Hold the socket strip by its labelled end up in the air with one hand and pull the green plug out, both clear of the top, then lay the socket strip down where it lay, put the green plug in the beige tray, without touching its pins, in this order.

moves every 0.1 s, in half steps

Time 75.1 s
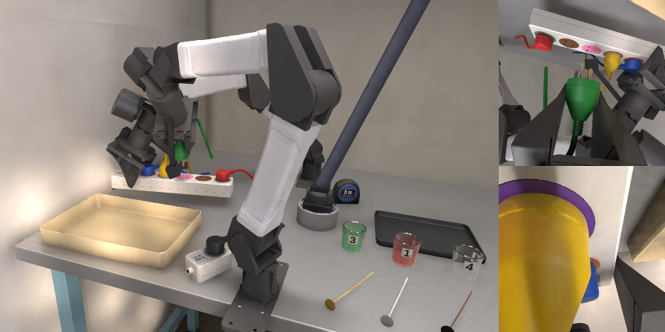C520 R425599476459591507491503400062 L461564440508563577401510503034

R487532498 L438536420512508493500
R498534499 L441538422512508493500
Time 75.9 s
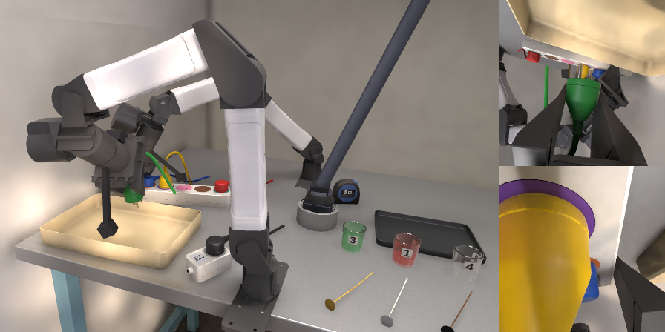C520 R423605476458590507491503400062 L444577417516556581402515510034

hold
hold
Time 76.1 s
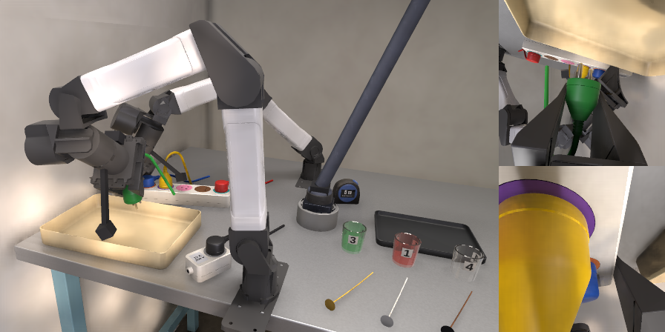C520 R423605476458590507491503400062 L444577417517556581402515510034

R498504499500500500513 L501516503
L501534503
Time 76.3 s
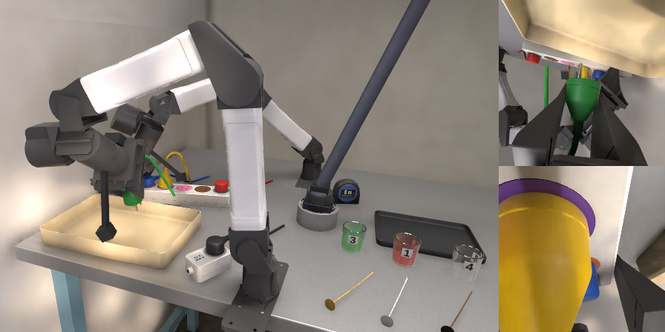C520 R423605476458590507491503400074 L444579417517556581402515510034

L501550503
R498498499499500502500 L499558504
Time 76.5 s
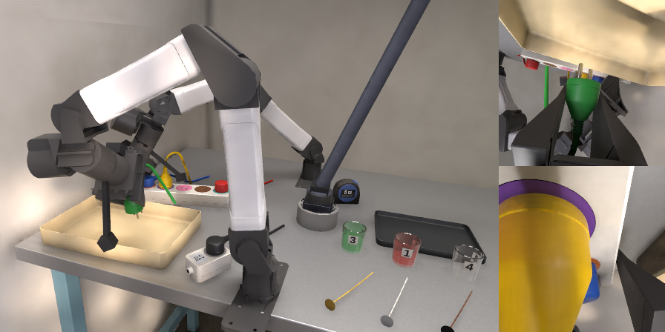C520 R423605476458590507491503400075 L444584417517556581402515510034

R497482498498500503500 L499562504
R497460498496500507500 L501560503
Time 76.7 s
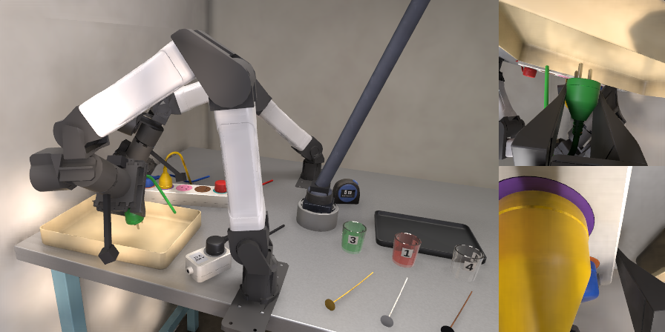C520 R423603475457590506491503400075 L444590417517556581402515510034

R495434497495500511500 L501550503
R496422499494500513500 L499540504
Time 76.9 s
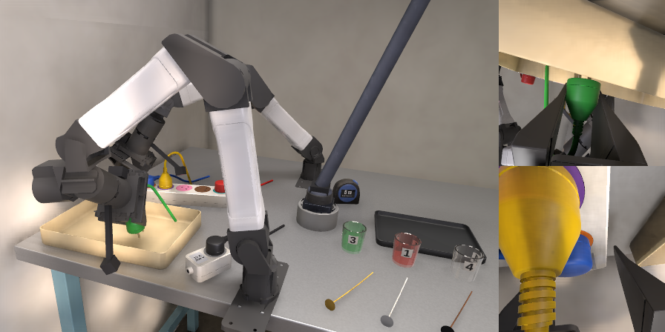C520 R422597475453588505491500400075 L444595417517556581402515510034

R500418507493500510500 L499528504
R511420517493500507500 L499522504
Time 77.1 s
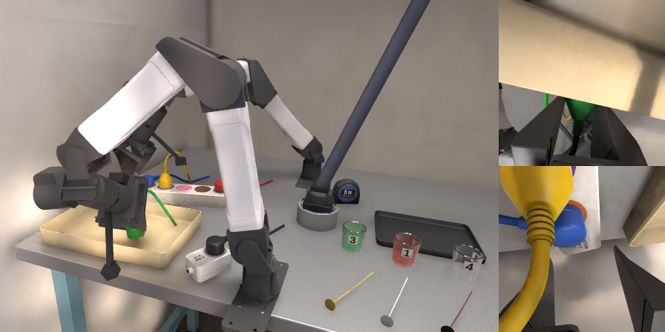C520 R422589476450587503491498400075 L444597417517556581402515510034

R528434540494504498500 L499512504
R547450563496506488500 L500510500500500500528
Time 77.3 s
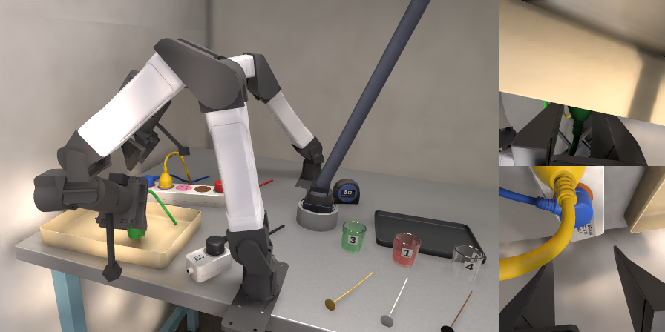C520 R424583480450586502489496401075 L444597418517554583402515510036

R559468570498506482500
R557472567497504483500
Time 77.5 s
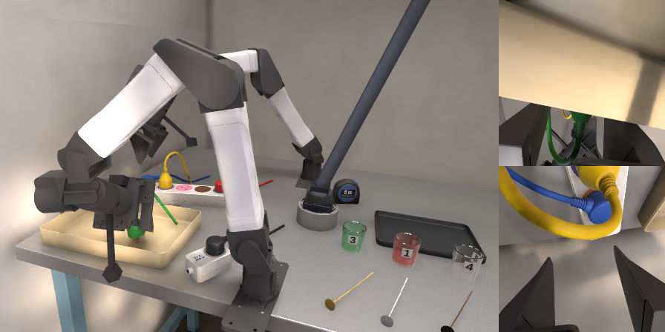C520 R429580487454589502486495401075 L444598417517554582402515510062

R545482552499502487500
R532486536499502490500 L498502496
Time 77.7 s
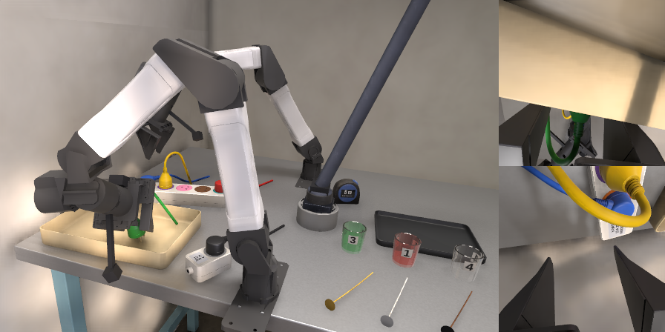C520 R433579491458591502485496401075 L444598417517554582402515510062

R518490519 L493484481496498502500
L489460466496496507500
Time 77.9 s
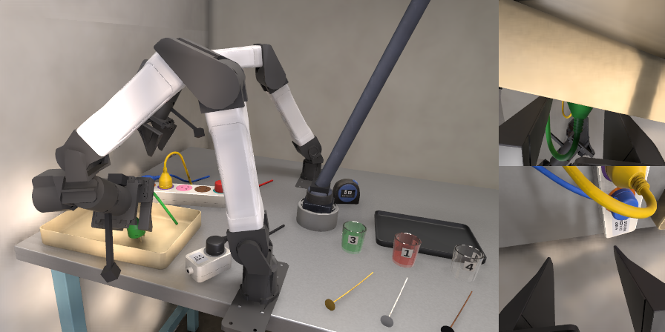C520 R434579493460591503484496401075 L443596416516555582401514509062

L487436451494494508500
R503492499 L488420439493494510500
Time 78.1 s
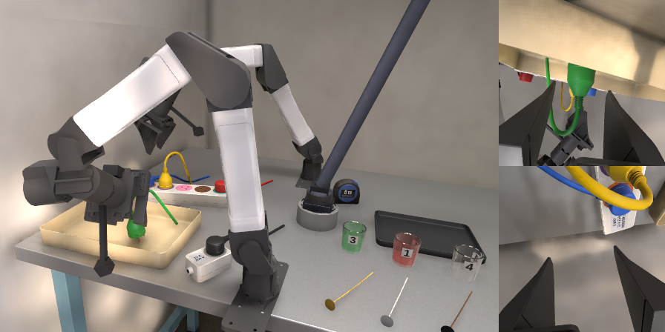C520 R434578493459591503484496401075 L442590411512557582401512507062

L487414436493494510500
L489418440495494511500
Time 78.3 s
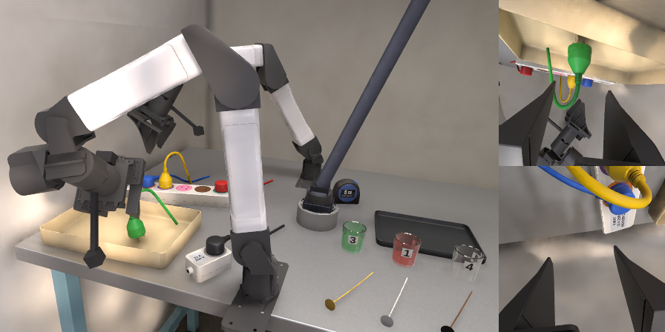C520 R434578493459591503484496401075 L440582405508558581400508504062

L492434451496494509500
R503498499 L496454463497496505500
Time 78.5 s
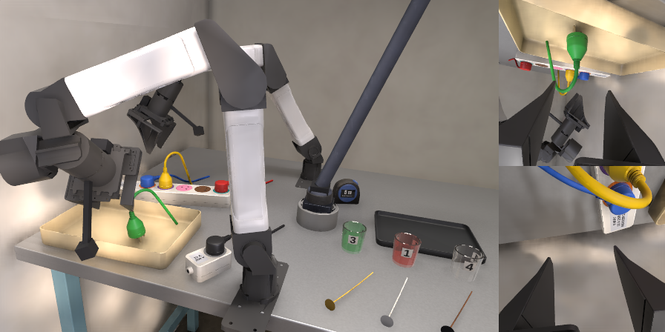C520 R434578493459591503484496401075 L440576401505559580400505502062

L497474479
hold
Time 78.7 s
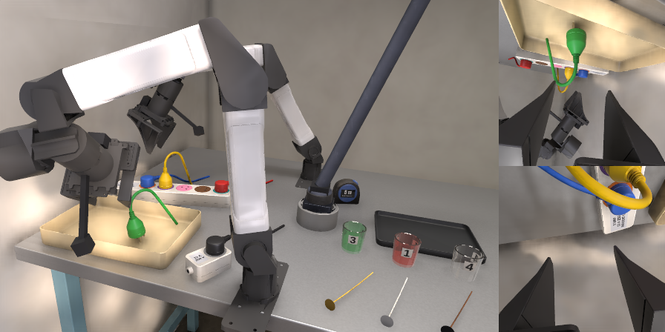C520 R434578493459591503484496401075 L439574399504560580400505501062

hold
hold
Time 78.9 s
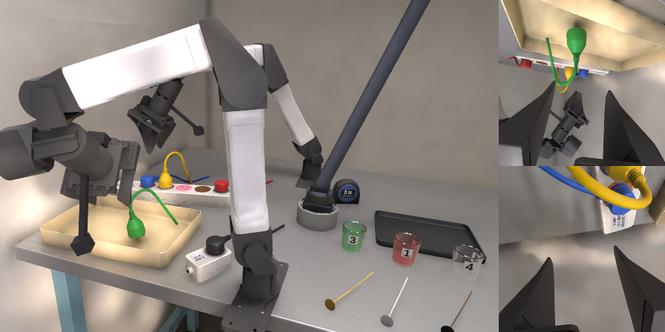C520 R434578493459591503484496401075 L439574399504560580400505501062

hold
hold
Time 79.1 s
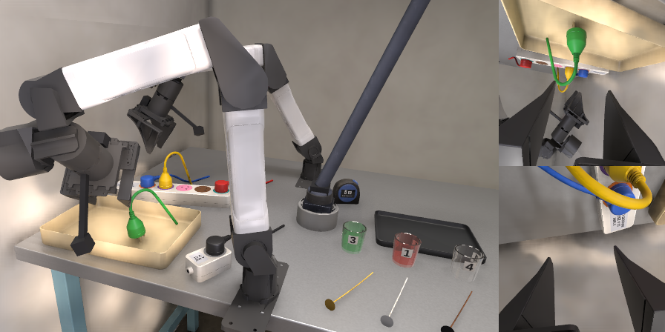C520 R434578493459591503484496401075 L439574399504560580400505501062

hold
hold
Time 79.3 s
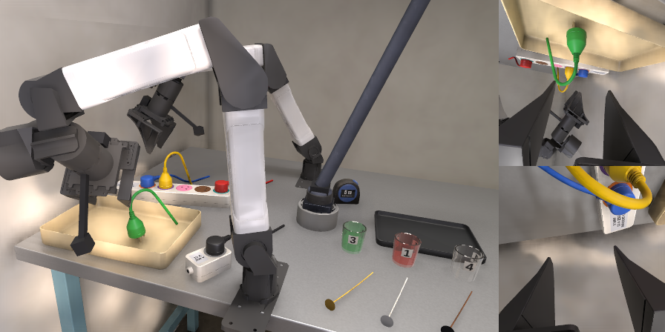C520 R434578493459591503484496401075 L439574399504560580400505501062

hold
hold
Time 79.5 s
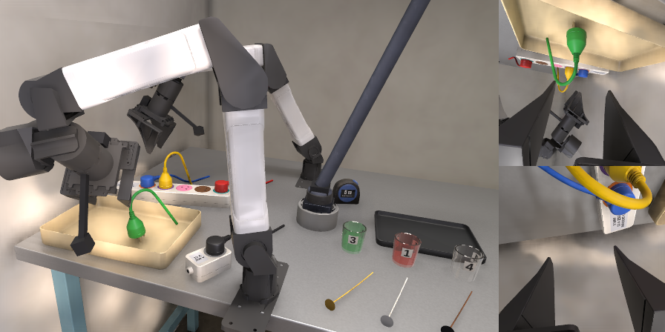C520 R434578493459591503484496401075 L439574399504560580400505501062

done
